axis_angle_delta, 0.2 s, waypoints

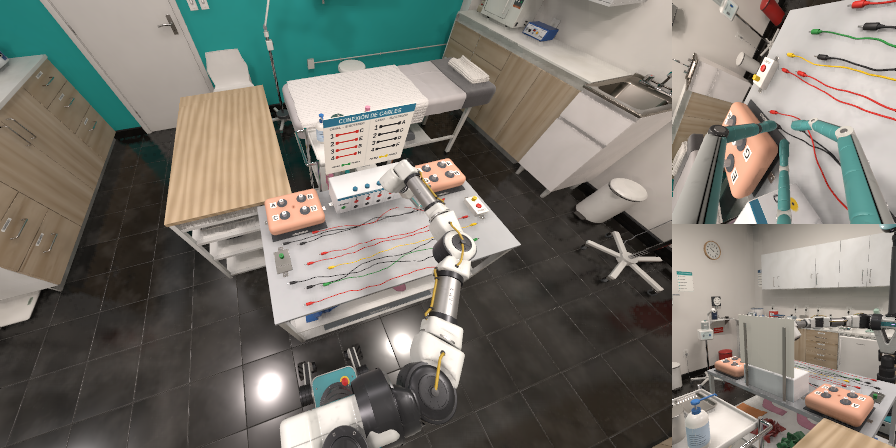R 708 -638 118, 1 -76 -64, -2 64 -76, 26, tips 0 -20 200, 17 10 200, -17 10 200. Base. Camera 150 -29 970, 53 -14 -84, -27 -96 0

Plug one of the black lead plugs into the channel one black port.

position: 1.4 0.3 -7.0; rotation: -0.13 -0.62 -0.77 0.7; gripper: 2.6; thumb: 0.0 0.0 0.0; index: 0.0 0.0 0.0; middle: 0.0 0.0 0.0
base: 0.0 0.0 0.0
